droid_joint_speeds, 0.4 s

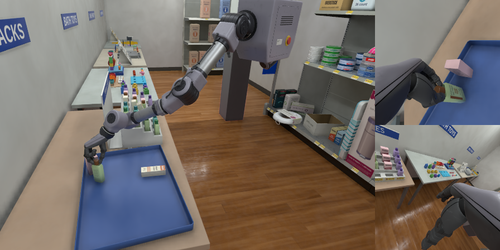R joints 24 37 132 -142 110 -155, 433 -249 468, 0 0 -100, 100 0 0, 96, tips 15 -12 123, 26 105 124, 5 106 125, -16 106 122, -40 102 103. L joints 1 45 47 17 -32 32, 324 776 119, -17 18 -97, -72 -69 0, 14, tips 15 -29 124, 21 -59 125, 5 -59 126, -11 -40 62, -27 -38 57. Torso joints 756. Base. Camera -573 1117 742, 62 -64 -44, -71 -71 3

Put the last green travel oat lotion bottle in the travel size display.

[0.00, 0.01, 0.00, 0.01, 0.00, 0.00, 0.00, 0.000, 0.000, 0.000, 0.000, 0.000, 0.000, 0.000, 0.000, 0.000, 0.000, 0.000, 0.000, 0.000, 0.000, 0.000, -0.64, 0.47, 0.86, 0.18, -0.35, 0.53, 1.00, 0.000, -0.003, -0.001, 0.000, 0.003, -0.001, 0.000, 0.000, 0.000, 0.000, -0.001, -0.008, 0.000, -0.001, -0.006, 0.000, 0.000, 0.000, 0.000]
